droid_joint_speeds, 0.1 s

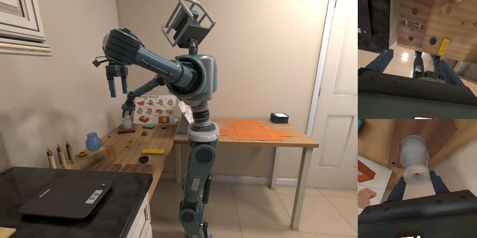R joints 81 41 -114 46 -97 42 -131, 648 -478 135, 41 -25 -88, 52 85 0, 58. L joints 124 57 -100 121 115 -97 64, 353 220 431, 0 0 -100, 0 -100 0, 110. Torso joints 498. Base. Camera -28 1017 536, 13 -95 -28, -99 -13 -3

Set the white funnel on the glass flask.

[-0.07, -0.03, 0.02, -0.08, 0.03, -0.05, -0.04, 0.53, 0.00, 0.00, 0.00, 0.00, 0.00, 0.00, 0.00, 0.00, 0.000, 0.000, 0.000, 0.00]
